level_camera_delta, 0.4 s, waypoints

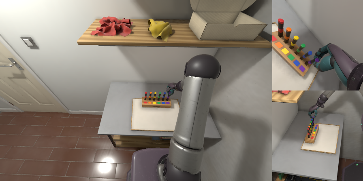R 284 705 580, 5 100 0, -23 1 97, 8, tips 15 34 124, 24 58 125, 6 58 125, -10 43 55, -22 42 51. Base. Camera 868, 0 76 65, 100 0 0

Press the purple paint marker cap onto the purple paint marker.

R500511500500500500492t501511496i499494498m500494498r500500500l500500500 B500500500
